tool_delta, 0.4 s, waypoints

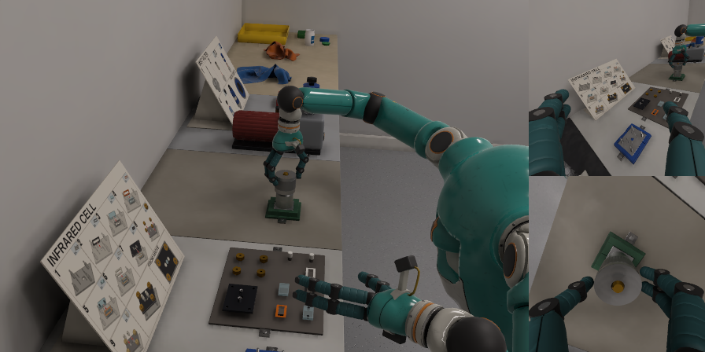R 87 755 1503, 0 100 0, -88 0 -47, 64, tips 0 -41 146, 12 40 147, -12 40 146. L 130 554 738, -66 16 74, 74 29 60, 126, tips 0 75 145, 12 -74 147, -12 -74 147. Base. Camera 869, 1 45 89, 100 -3 0

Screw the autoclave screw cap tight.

R500500501500500398501t500500500m500500500 L499500500500500500500 B500500500
